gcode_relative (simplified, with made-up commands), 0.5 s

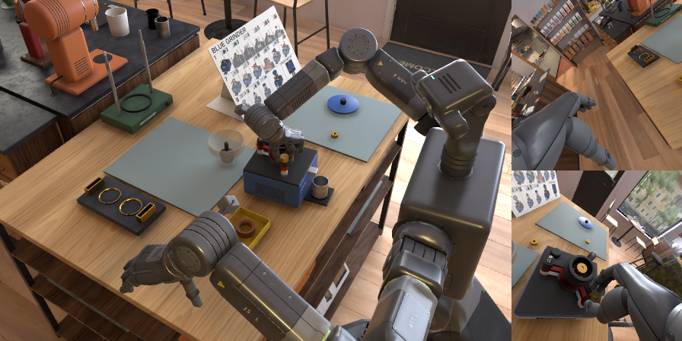R 456 -155 184, 1 -1 -100, -34 -94 1, 23, tips 22 29 124, 24 67 125, 6 68 125, -10 41 64, -21 40 58. L 399 487 408, 0 0 -100, -100 0 0, 96, tips 15 12 123, 21 -106 124, 4 -106 125, -13 -107 122, -28 -104 102. Base. Camera 27 858 1142, 34 -65 -68, -90 -44 -2

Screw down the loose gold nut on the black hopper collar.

T1 G91 G1 X-1.0 Y-0.9 Z0.9 A0.1 B-0.1 C34.6 S29.4
T1 M100 (thumb) -0.1 2.5 -0.1
T1 M100 (middle) 0.2 0.1 -0.9
T2 G91 G1 X-1.1 Y-0.5 Z0.5
M100 (base) -0.2 0.1 -0.1
